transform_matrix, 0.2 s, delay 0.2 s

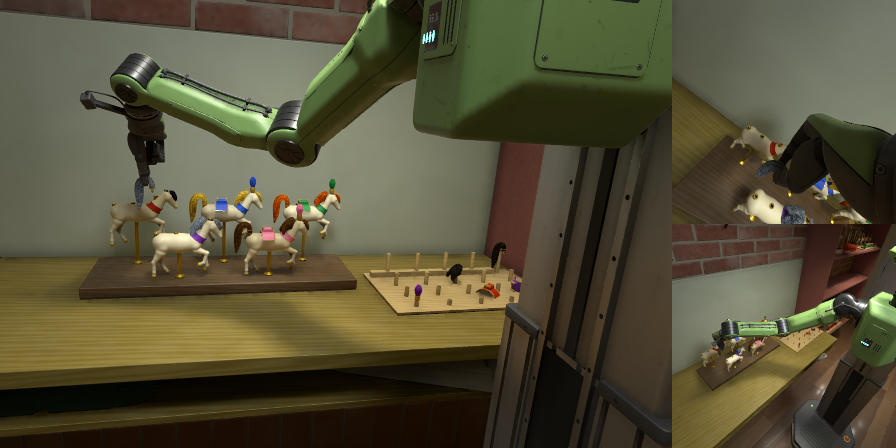R 492 -588 239, -4 -8 -100, 7 -99 8, 2, tips 16 34 124, 16 57 125, 7 45 63, -10 43 56. Base. Camera 293 421 412, -19 -95 -25, -98 18 7
matrix: 0.996 0.073 -0.044 0.492 0.070 -0.994 -0.079 -0.588 -0.049 0.075 -0.996 0.239; gripper: 0.002; thumb: 0.016 0.034 0.124; index: 0.016 0.057 0.125; middle: 0.007 0.045 0.063; ring: -0.010 0.043 0.056
base: 0.000 0.000 0.000

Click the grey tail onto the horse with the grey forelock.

matrix: 0.998 0.055 -0.011 0.484 0.054 -0.996 -0.069 -0.583 -0.015 0.068 -0.998 0.174; gripper: 0.000; thumb: 0.016 0.045 0.121; index: 0.017 0.047 0.122; middle: 0.007 0.045 0.062; ring: -0.010 0.044 0.055
